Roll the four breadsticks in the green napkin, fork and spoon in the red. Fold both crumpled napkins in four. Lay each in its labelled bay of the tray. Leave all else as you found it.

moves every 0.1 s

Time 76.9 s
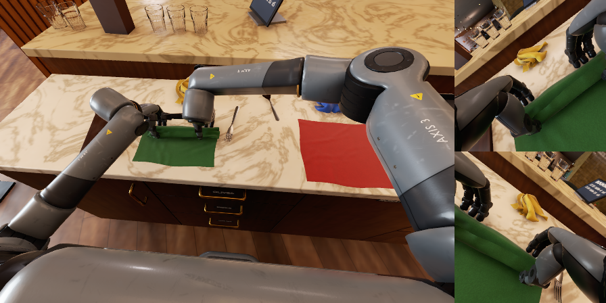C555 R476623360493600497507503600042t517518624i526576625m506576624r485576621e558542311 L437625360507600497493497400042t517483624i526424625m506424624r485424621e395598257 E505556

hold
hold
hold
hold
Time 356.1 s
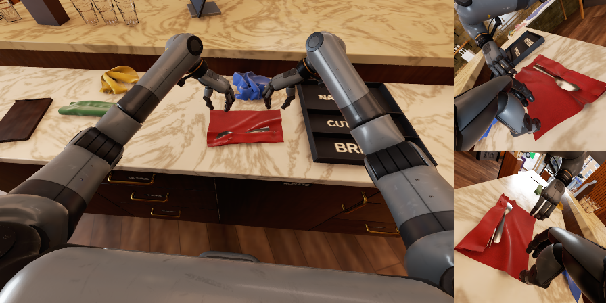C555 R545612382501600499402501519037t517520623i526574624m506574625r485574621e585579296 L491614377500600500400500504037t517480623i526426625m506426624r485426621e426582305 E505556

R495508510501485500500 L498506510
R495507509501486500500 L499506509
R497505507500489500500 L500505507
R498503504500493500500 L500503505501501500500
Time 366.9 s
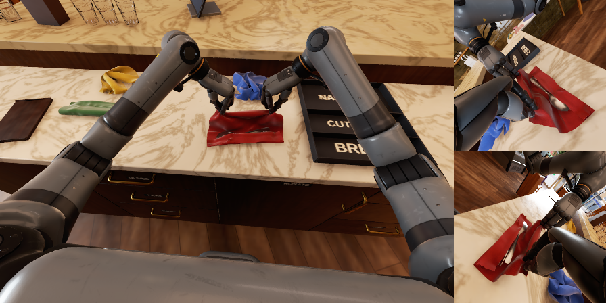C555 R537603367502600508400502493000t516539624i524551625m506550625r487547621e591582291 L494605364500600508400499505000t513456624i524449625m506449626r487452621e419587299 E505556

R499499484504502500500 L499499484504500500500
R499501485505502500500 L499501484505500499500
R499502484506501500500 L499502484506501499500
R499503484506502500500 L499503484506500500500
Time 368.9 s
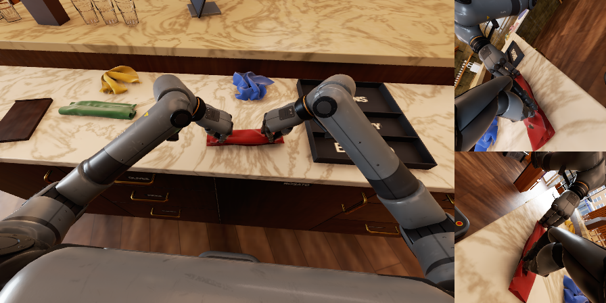C555 R536613344503597524400503499000t516539624i524551625m506550625r487547621e603595265 L493614342500597525400499505000t513456624i524449625m506449626r487452621e407598279 E505556

hold
hold
hold
hold
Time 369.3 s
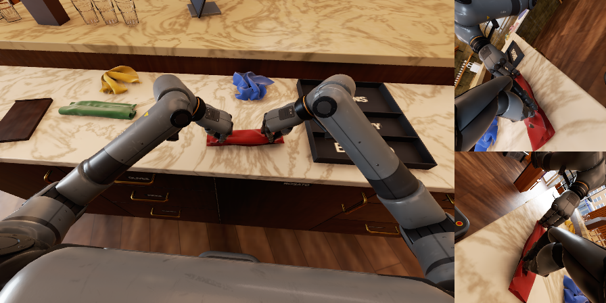C555 R536613344503597524400503499000t516539624i524551625m506550625r487547621e603595265 L493614342500597525400499505000t513456624i524449625m506449626r487452621e407597279 E505556

hold
R500501498501500500500 L500500499501500500500
R500501497 L500501498
R500502495502501500500 L499503496502500500500
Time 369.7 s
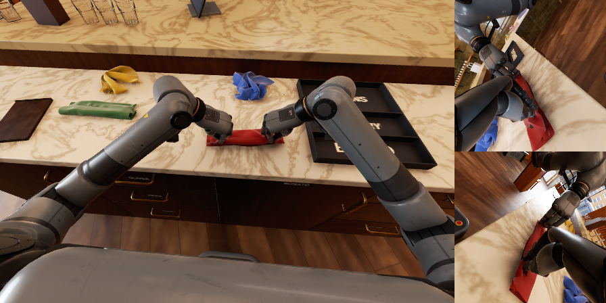C555 R536613344503597525400503499000t516539624i524551625m506550625r487547621e603596265 L493615341500597526400499505000t513456624i524449625m506449626r487452621e406598279 E505556

R499502494503501500500 L499503495503500500500
R499503493503501500500 L500503493503500500500
R499503493504501500500 L500504493503500500500
R500504493503501500500 L500504494504501499500
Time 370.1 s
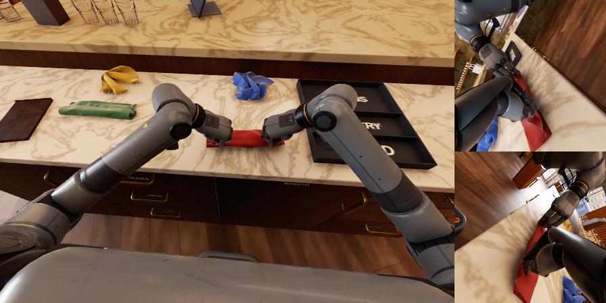C555 R536615341503595530400503501000t516539624i524551625m506550625r487547621e604597260 L493616339501595530400499505000t513456624i524449625m506449626r487452621e405599276 E505556

R499503493503501500500 L499504494504501499500
R499503492503501501500 L499504493503500500500
R499503492504501500500 L500503493503500500500
R500503493503500500500 L500503494503500500500
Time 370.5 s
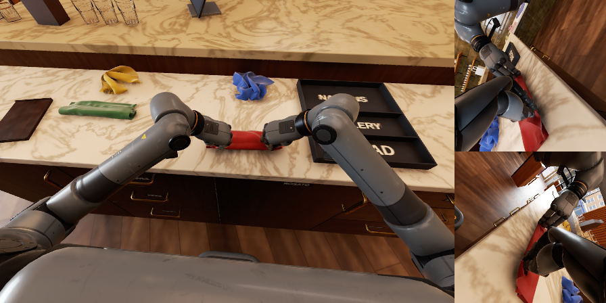C555 R536616338504594535400503503000t516539624i524551625m506550625r487547621e605598255 L493618336501594535400500505000t513456624i524449625m506449627r487452621e403600271 E505556

R500503493503500500500 L499503494503500500500
R500503493503501500500 L499503494503500500500
R499503492503501500500 L499503493503500500500
R499502492503501500500 L500503493503500500500
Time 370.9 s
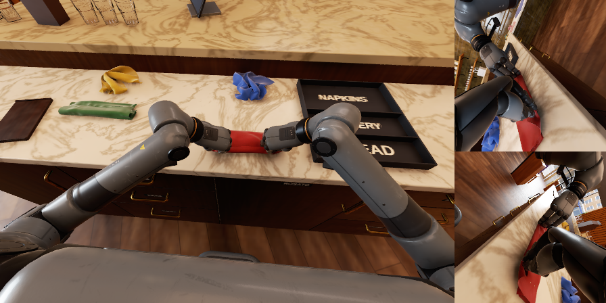C555 R536617335504592539400502504000t516539624i524551625m506550625r487547621e606599250 L493619333501592539400499505000t513456624i524449625m506449627r487452621e402601268 E505556

R499502492503500500500 L500502494503500500500
R500502493503500500500 L500502494503500500500
R500502494 L499502494
R500502495502501500500 L499502496502500500500
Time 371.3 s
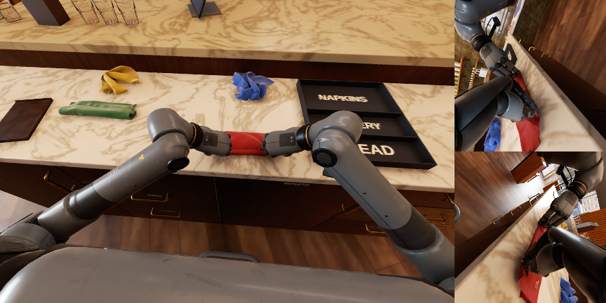C555 R536618332504591542400502504000t516539624i524551625m506550625r487547621e606600245 L493620331502590543400499505000t513456623i524448625m506449627r487452621e401601264 E505556

R499502497
L500501500
R500500500 L500500500
hold
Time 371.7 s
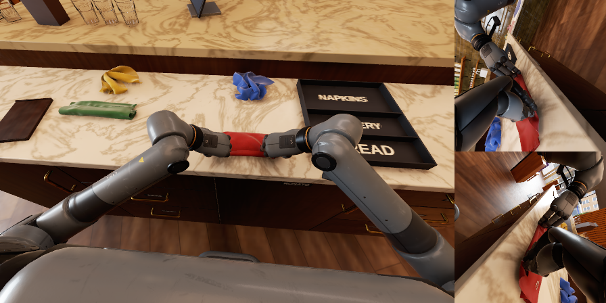C555 R535619331504590543400502505000t516539624i524551625m506549625r487547621e606600244 L493620331502590543400499505000t513455623i524448625m506448627r487452621e400601263 E505556

hold
hold
hold
hold
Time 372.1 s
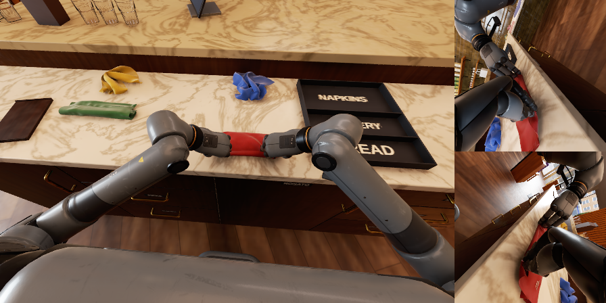C555 R535619331504590543400502505000t516539624i524551625m506549625r487547621e607600244 L493620331502590543400499505000t513455623i524449625m506448627r487452621e400601263 E505556

hold
hold
hold
hold
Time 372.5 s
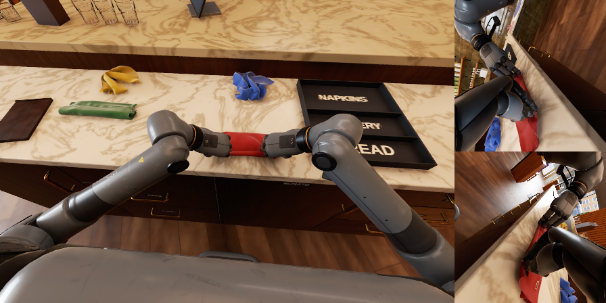C555 R535619331504590543400502505000t516539624i524551625m506549625r487547621e607600244 L493620331502590543400499505000t512454623i524450625m506448627r487452621e400601263 E505556

hold
hold
hold
hold
hold
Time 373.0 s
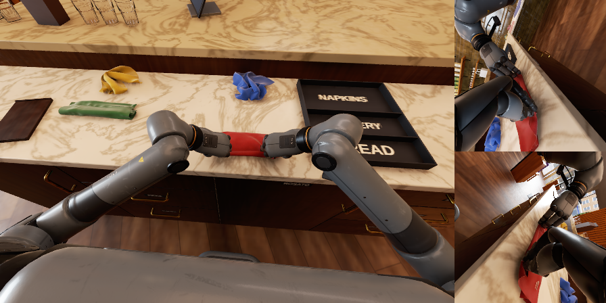C555 R535619331504590543400502505000t516539624i524551625m506550625r487547621e607600244 L493620331502590543400499505000t512454623i524451625m506447627r487452621e400601263 E505556

hold
R501500499t505530486m500490495r500501500 L499500500t508474488i499516493m500514493
R502500499t503519492i499493497m500498498r499507501 L498501500t507486494i500506497m500504497r499494500
R503500500t502499497i501508500m500510499r499516501 L497500500t503509500i501491500m500493498r498483502
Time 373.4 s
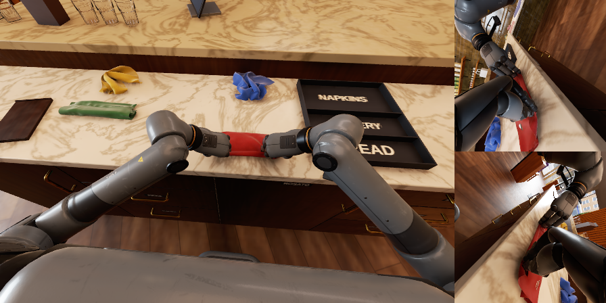C555 R536619331504590543400502505000t516539624i524552625m506551625r487551621e607600243 L492620331502590543400499505000t512454623i524451624m506446627r487449621e400601263 E505556

R503500500t501485500i502517500m500516500r498519500 L497500500t504516501i502480500m500485497r498482500
R503500500t501482500i502518499m500520500r499513500 L497500500t502523501i502478500m500486498
R503500499m500513500r499508499 L497501499t504520501i502483499m500490499r499493499
R503500499t500494500i500505500m500506500r500505500 L497501499t502510500i501494500r500495499
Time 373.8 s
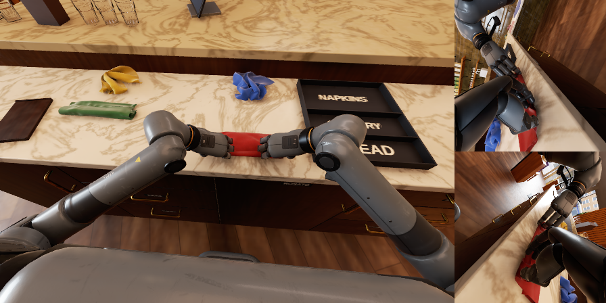C555 R537619331504590543400502505029t517524624i526570625m506570624r486567621e607600242 L491620331502590543400499505027t515474624i526430624m506432625r486433621e399601262 E505556

R502500499t500499500e498502498 L498500500t502503500i500499500
R502500500m500499500 L498500500i500502501r500498500
R503501500t500501500 L497500500t500499500
R503501499 L497500500i500501500
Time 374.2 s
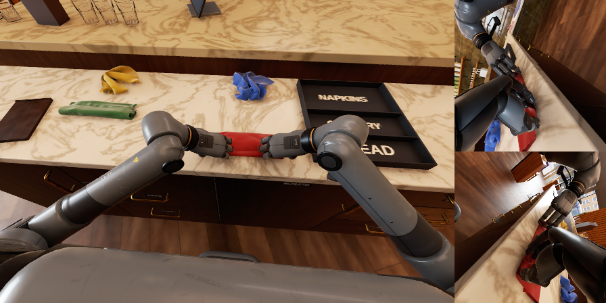C555 R539619331504590543400502505031t517523623i526570625m506570624r485570621e607600241 L490620331502590543400499505030t517477623i526430625m506430625r485430621e398600261 E505556

R502500499 L498500500
hold
R501500500 L499500500
hold
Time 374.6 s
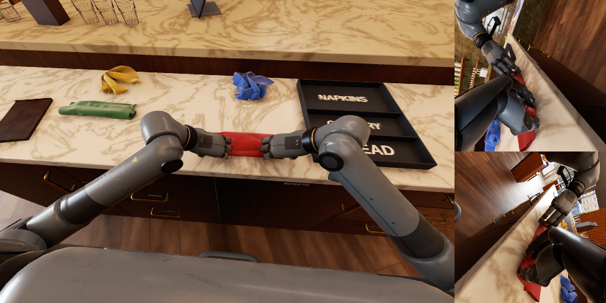C555 R539619331504590543400502505030t517524623i526570625m506570624r485570621e607600241 L489620331502590543400499505030t517476623i526430625m506430625r485430621e398600261 E505556

hold
R500495499 L500495499
R500489498 L499490498
R501484498 L498485498
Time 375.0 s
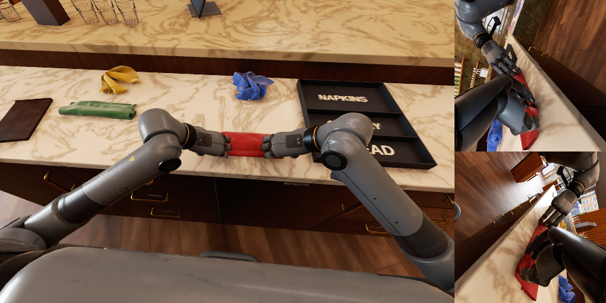C555 R539616330504590543400502505030t517524623i526570625m506570624r485570621e608599241 L489618330502590543400499505030t517476623i526430625m506430625r485430621e398599261 E505556

R503483499 L497483499
R505482501499502501500 L496482501499498499500
R506483503498503501500 L494483503498497499500
R508484505497505502500 L492483507497495498500
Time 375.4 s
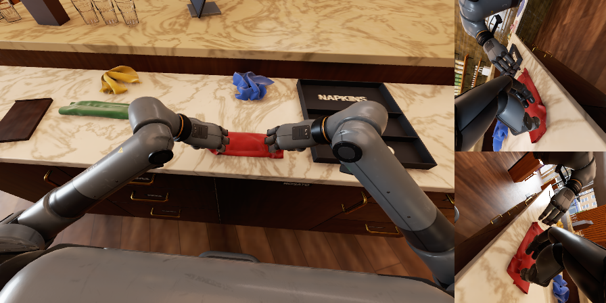C555 R541608331504591541400501508030t517524623i526570625m506570624r485570621e609597244 L487610331501591542400501502030t517476623i526430625m506430625r485430621e396598264 E505556

R510485507495507503500 L491484509495493498500
R512486509494510504500 L489486512493491498500
R514487512493512504500 L487487514493490497500
R517489514492513504500 L485488517492488496500
